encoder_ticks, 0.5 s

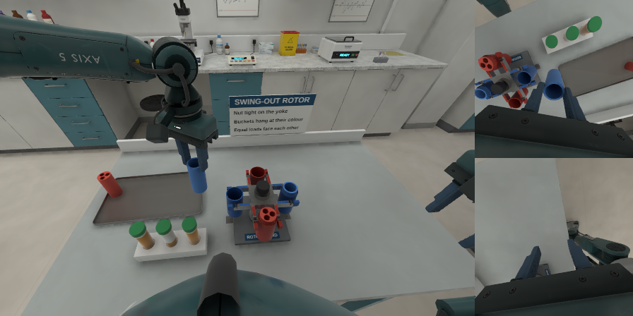R joints 103 104 -81 138 -76 106 -55, 240 -384 233, 0 0 -100, -100 -1 0, 53. L joints 119 25 -109 103 -66 80 39, 419 71 238, -1 1 -100, 53 85 0, 38. Torso joints 447. Base. Camera 113 -6 521, 74 -5 -67, -7 -100 0
3215,3230,1124,3613,1182,3257,1423,53,3397,2334,808,3218,1301,2955,2495,38,447,0,0,2048

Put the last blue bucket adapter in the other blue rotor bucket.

3215,3230,1125,3613,1183,3258,1423,53,3390,2169,836,3136,1333,2934,2574,32,447,0,0,2048
